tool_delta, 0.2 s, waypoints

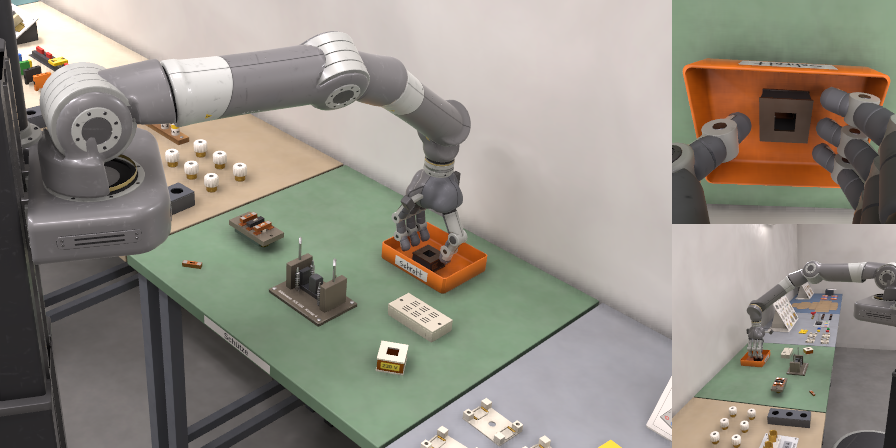R 242 1066 1682, 0 100 0, -68 0 73, 61, tips 0 -43 176, 30 41 178, 0 41 178, -30 41 178. Base. Camera 1123, 2 52 85, 100 -4 0

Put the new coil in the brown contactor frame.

R536477444500500515505t500497500i500503501m500502500r500501500
